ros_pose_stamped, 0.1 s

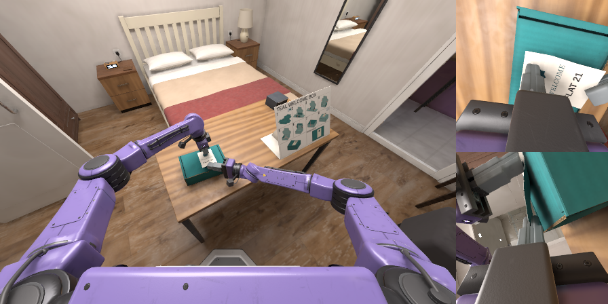R 525 84 98, 30 94 -19, -17 -14 -98, 0. L 621 117 90, 9 -11 -99, -92 -39 -4, 0. Base. Head 0 52. Camera 124 0 718, 62 0 -79, 0 -100 0
right_pose: {position: {x: 0.5254, y: 0.0841, z: 0.0978}, orientation: {x: -0.753, y: 0.162, z: -0.059, w: 0.635}}
right_gripper: {position: 0.0001}
left_pose: {position: {x: 0.6213, y: 0.1175, z: 0.0896}, orientation: {x: 0.830, y: -0.554, z: 0.067, w: 0.023}}
left_gripper: {position: 0.0000}
base: {forward: 0.0000, left: 0.0000, turn_left: 0.000}
head: {pan: -0.001, tilt: 0.907}

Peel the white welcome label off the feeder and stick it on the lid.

right_pose: {position: {x: 0.5254, y: 0.0838, z: 0.0979}, orientation: {x: -0.753, y: 0.161, z: -0.059, w: 0.635}}
right_gripper: {position: 0.0131}
left_pose: {position: {x: 0.6211, y: 0.1179, z: 0.0858}, orientation: {x: 0.830, y: -0.553, z: 0.066, w: 0.024}}
head: {pan: 0.001, tilt: 0.907}
